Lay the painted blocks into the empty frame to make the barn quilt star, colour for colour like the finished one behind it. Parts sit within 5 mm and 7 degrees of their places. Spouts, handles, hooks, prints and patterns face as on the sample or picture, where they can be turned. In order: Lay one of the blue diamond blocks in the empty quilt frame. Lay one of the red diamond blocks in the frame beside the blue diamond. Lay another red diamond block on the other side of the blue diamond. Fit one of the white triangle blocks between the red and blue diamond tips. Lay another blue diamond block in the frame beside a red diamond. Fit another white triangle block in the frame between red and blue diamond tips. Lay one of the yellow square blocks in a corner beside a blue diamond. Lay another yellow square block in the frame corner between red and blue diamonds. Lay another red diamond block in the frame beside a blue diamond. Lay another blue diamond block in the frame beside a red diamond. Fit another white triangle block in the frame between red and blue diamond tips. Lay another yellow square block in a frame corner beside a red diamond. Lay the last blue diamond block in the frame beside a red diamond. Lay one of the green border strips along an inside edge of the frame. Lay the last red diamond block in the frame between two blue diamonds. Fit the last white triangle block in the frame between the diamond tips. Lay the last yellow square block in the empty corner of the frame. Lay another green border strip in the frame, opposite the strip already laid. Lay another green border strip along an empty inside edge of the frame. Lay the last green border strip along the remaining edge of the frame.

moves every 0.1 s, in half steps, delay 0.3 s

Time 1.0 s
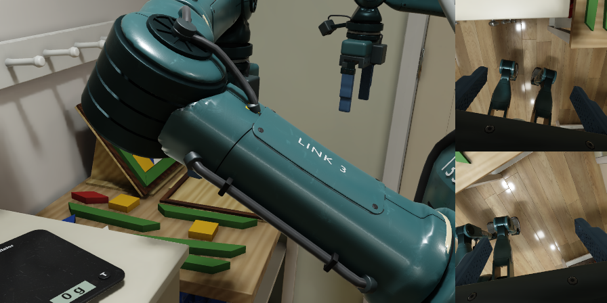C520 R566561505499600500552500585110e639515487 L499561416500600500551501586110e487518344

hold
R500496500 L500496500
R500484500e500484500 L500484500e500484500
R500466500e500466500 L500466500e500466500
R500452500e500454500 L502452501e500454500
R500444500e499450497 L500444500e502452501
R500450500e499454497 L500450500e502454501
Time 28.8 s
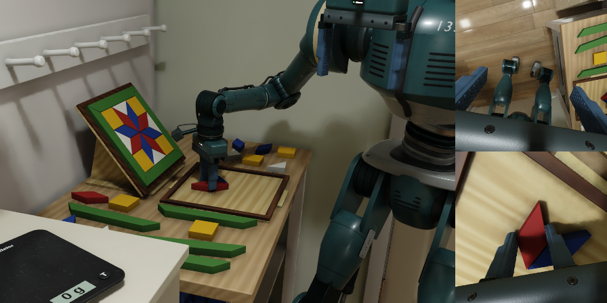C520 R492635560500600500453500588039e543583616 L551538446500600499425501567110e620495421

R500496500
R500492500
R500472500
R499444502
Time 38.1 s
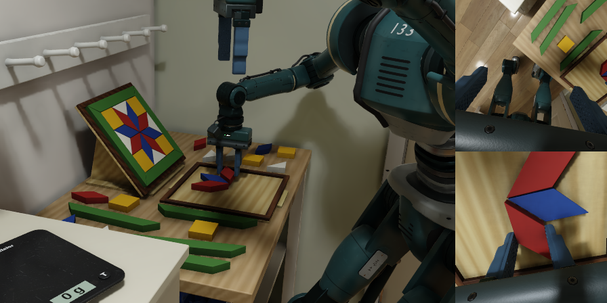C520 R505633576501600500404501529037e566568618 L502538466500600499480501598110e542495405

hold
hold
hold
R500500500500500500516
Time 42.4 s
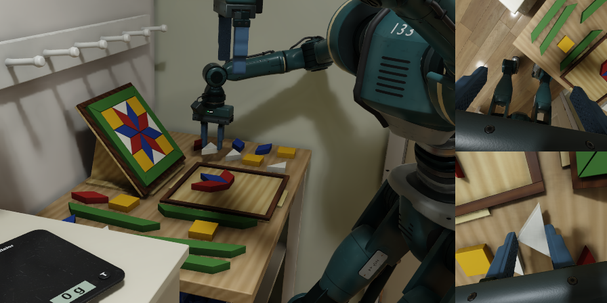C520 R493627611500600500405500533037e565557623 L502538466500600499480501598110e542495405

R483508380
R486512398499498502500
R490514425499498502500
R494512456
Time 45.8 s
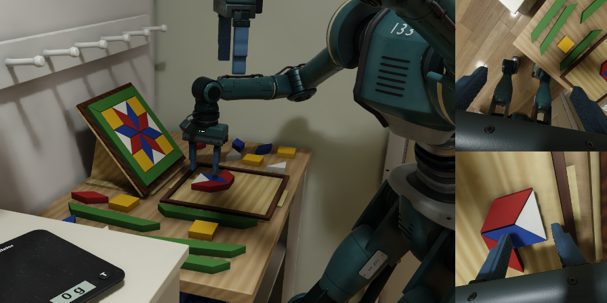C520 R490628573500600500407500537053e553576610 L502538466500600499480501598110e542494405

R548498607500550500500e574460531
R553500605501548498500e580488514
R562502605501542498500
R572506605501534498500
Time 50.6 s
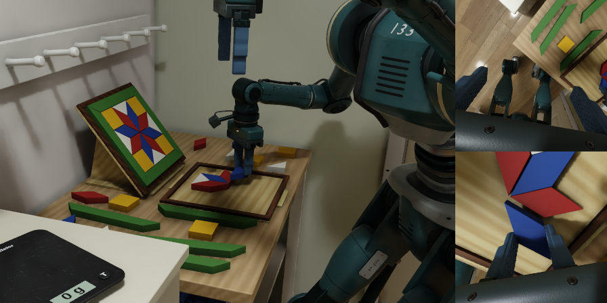C520 R515629572501600500452500588037e579583610 L502538466500600499480501598110e542495405

R500518500
R499520502
R499522502
R499516502
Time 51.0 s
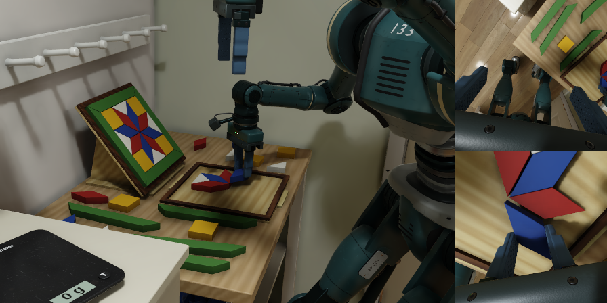C520 R515631572501600500452500588037e579583609 L502538466500600499480501598110e542495405

R500510500
R500504500
R500502500500502500500
hold
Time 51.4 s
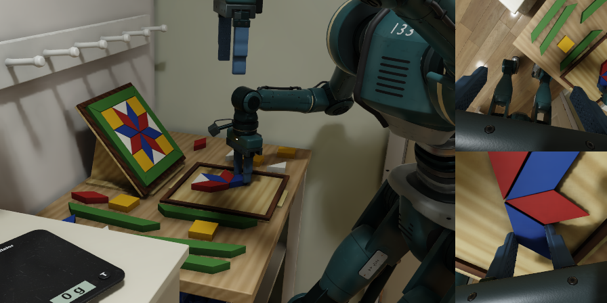C520 R515635572501600500452500588037e580584609 L502538466500600499479501598110e542495405

hold
R500500500500500500516
hold
hold
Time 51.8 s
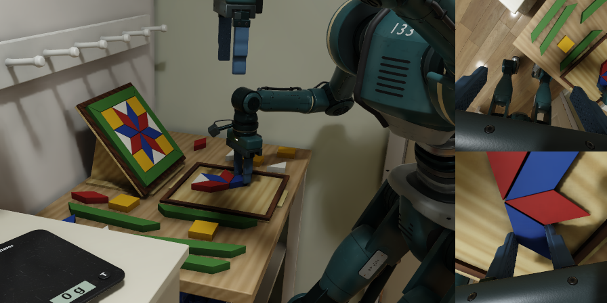C520 R515635572501600500453500588037e580584609 L502538466500600499479501598110e542495405

hold
hold
R500494500
R501488503
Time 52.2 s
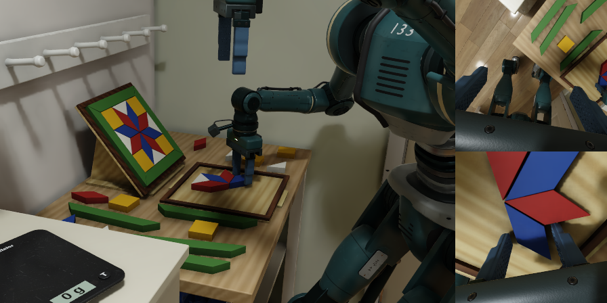C520 R515635572501600500453500588053e580584609 L502538466500600499480501598110e542495405

R508478509500498500500
R520474517
R543470540500494500500
R569472565500492500500e593456519
R586482582500490500500e623454504
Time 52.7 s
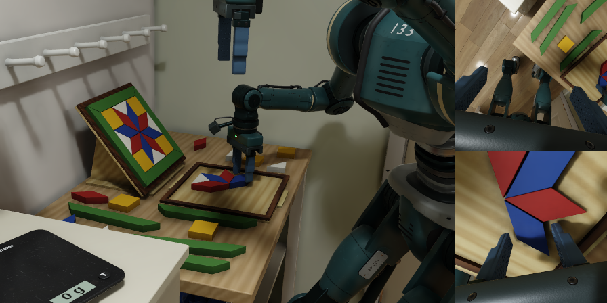C520 R516633573501600500453500588053e581583609 L502538466500600499480501598110e542495405

R595494589500490500500
R586508584500492500500e620474464
R569514570502494501500e593504443
R546516545502496501500e558520448
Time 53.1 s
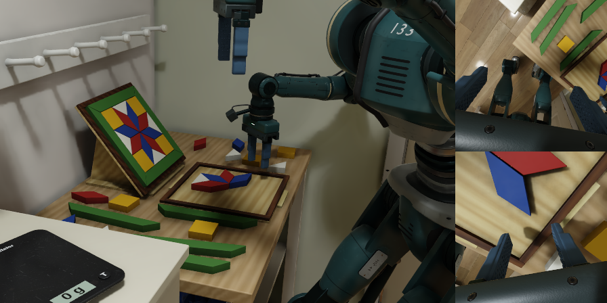C520 R528627585501600499448501586053e598575613 L502538466500600499480501598110e542495405

R526512523e528516467
R509508510e509510486
hold
hold
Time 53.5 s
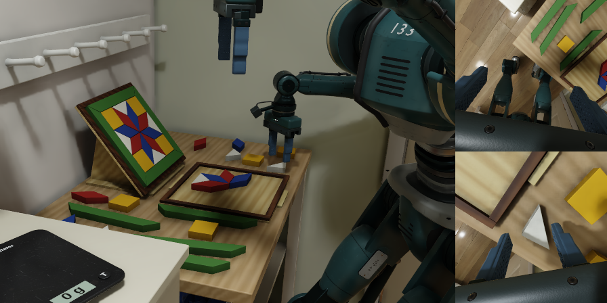C520 R543629600500600499444501583053e618573603 L502538466500600499479501598110e542495405

hold
hold
R499510497500498500500
R499518497
R499524497500498500500
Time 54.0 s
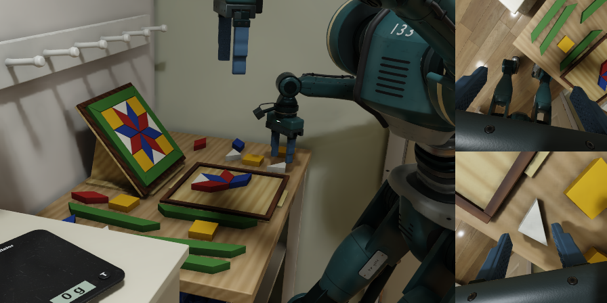C520 R545630601500600500444500583053e619575602 L502538466500600499480501598110e542495405

R499524497
R500520500
R500512500
hold
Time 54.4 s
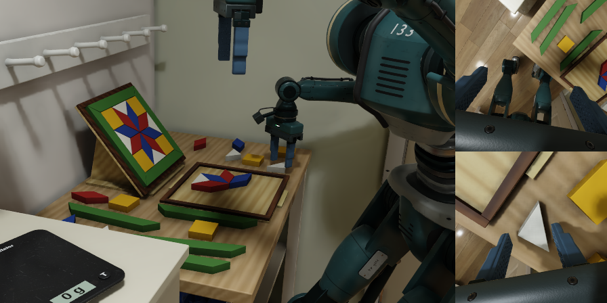C520 R544634600500600500443500582053e619575601 L502538466500600499480501598110e542495405

hold
hold
R500500500500500500480
hold
hold
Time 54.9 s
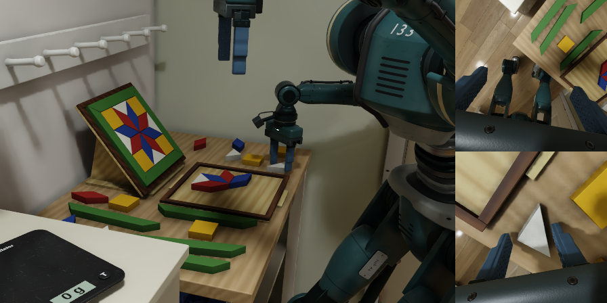C520 R544636600500600500443500582053e619576601 L502538466500600499480501598110e542495405

hold
hold
hold
R500492500
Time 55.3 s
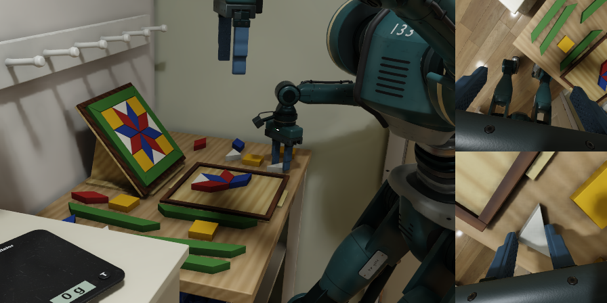C520 R544636600500600500443500582037e619576601 L502538466500600499480501598110e542495405

R500480500
R496468499500502500500
R491464495500508500500
R475466485500520500500
R455470472500536500500
R435478461498550499500e423536516
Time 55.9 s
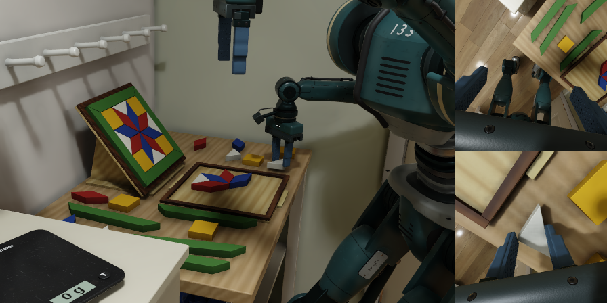C520 R544632600500600500443500582037e619575602 L502538466500600499480501598110e542495405

R422484455498560499500e408516536
R417492451500564500500e399494548
R420500450500566500500e396496539
R425508454499562502500e405498525
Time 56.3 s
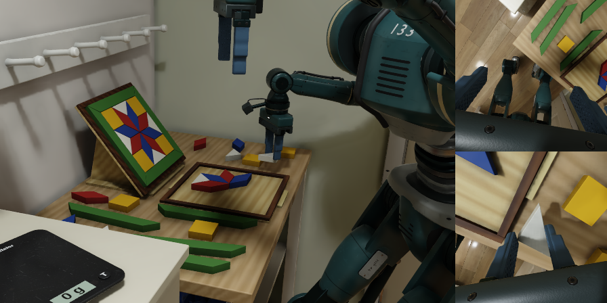C520 R535626595500600500464500593037e609580604 L502538466500600499480501598110e542495405

R435514461499554502500e422510505
R451516471497538501500
R470514482497524501500
R488508492
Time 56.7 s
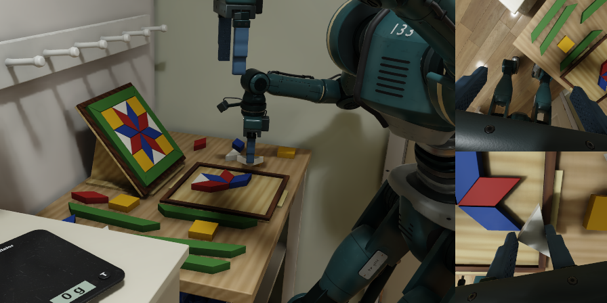C520 R518626585500600501509499600037e588580612 L502538466500600499479501598110e542495405

R497502497500504500500
hold
hold
hold
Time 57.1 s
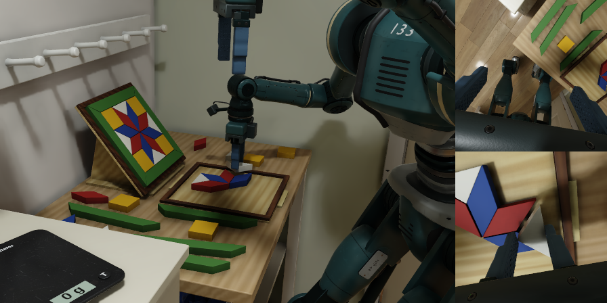C520 R511628580500600500528500596037e580583610 L502538466500600499480501598110e542495405

R499504502
R499508502
R501514503
R500518500
R499516496
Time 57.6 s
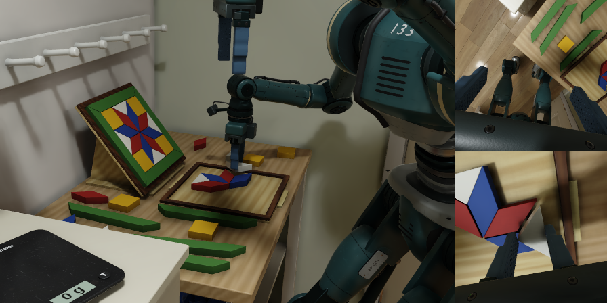C520 R511628580500600500529500596037e580583609 L502538466500600499480501598110e542495405

R497512495
R499508497
R500506500
R500504500
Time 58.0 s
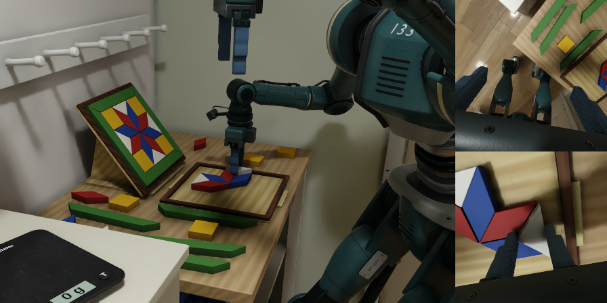C520 R511632580500600500529500596037e580584609 L502538466500600499480501598110e542495405

hold
hold
hold
R500500500500500500533
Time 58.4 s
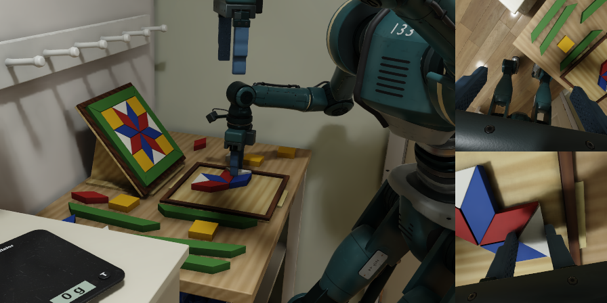C520 R511633580500600500529500596037e580584608 L502538466500600499480501598110e542495405

hold
hold
hold
hold
hold
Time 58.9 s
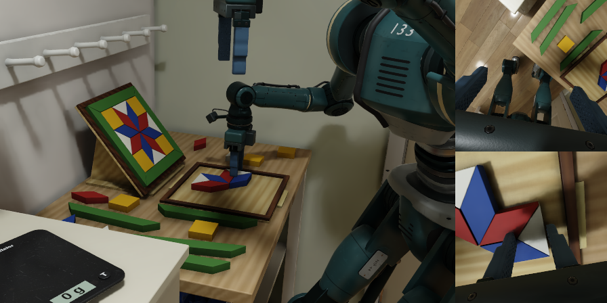C520 R511633580500600500529500596046e580584608 L502538466500600499480501598110e542495405

hold
hold
R500496500
R500490500
R503484503
